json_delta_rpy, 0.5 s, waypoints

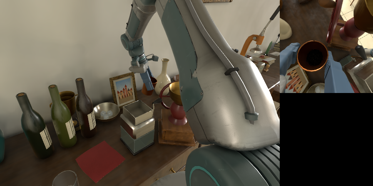R 630 171 197, 0 -38 -93, -100 0 0, 72. Camera -95 128 616, 84 11 -53, 14 -99 2

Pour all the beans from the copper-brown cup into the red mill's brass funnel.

{"arm": {"position": {"x": -71.8, "y": -25.3, "z": 83.0}, "rotation": {"roll": 20.9, "pitch": 0.4, "yaw": 0.0}, "grip": 0.70}}
